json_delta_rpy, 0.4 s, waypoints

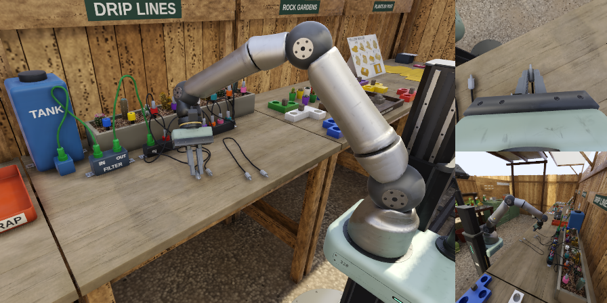R 308 -419 58, 24 50 -83, 92 -38 3, 12. Camera 695 148 495, -58 -66 -48, -75 66 2

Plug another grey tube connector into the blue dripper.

{"arm": {"position": {"x": 23.8, "y": -82.6, "z": 55.7}, "rotation": {"roll": -21.7, "pitch": 2.7, "yaw": 7.6}, "grip": 0.00}}
